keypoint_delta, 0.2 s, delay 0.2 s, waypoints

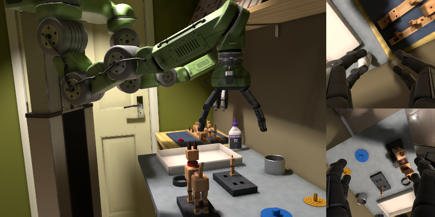R 162 165 732, 0 100 0, -97 0 22, 126, tips 18 -74 147, 18 74 147, -18 74 147, -18 -74 147. L 275 239 1470, -3 100 -2, 35 3 94, 54, tips 18 35 147, 18 -35 147, -18 -34 147, -18 35 147. Base. Camera 436, -1 16 99, 100 5 0

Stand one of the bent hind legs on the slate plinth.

R500500499499500499500500503 L493504554484498511523500493t500500500i500500500m500500500r500500500 B500501500
